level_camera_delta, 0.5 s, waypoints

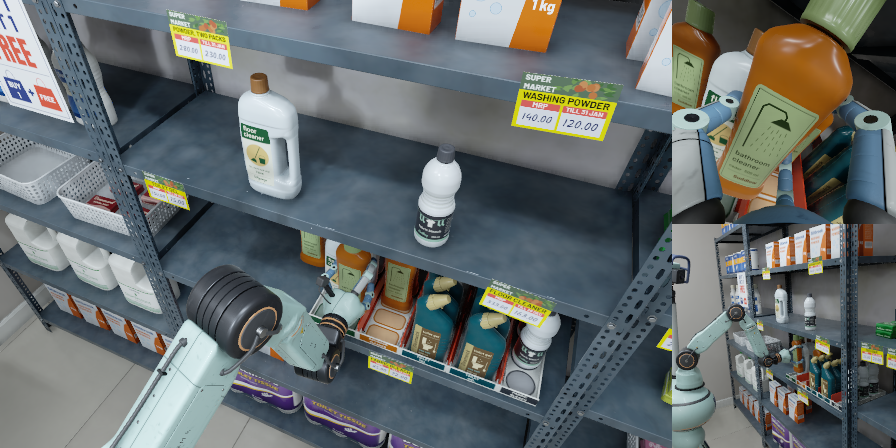R 53 865 746, 37 -1 93, 93 1 -37, 91, tips 0 -56 147, 43 28 147, -45 29 147. Base. Camera 1071, 0 69 72, 100 0 0

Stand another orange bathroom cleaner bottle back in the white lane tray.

R574512477500498500485t500532495i488479497m514480497
